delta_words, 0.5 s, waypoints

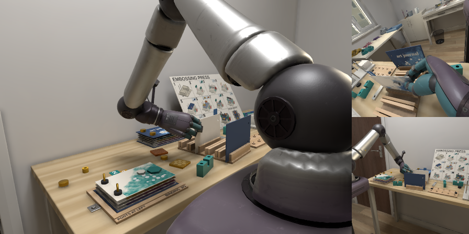R 65 197 746, 59 50 64, 75 -2 -67, 0, tips 15 40 125, 25 53 126, 6 55 126, -10 40 66, -22 39 60. Base. Camera 298, -1 21 98, 100 3 0

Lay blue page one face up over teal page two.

R left 1 up 41 tipaway 2 cw 1t502522491i497489495m499488494r500500496l501500496 B500500500
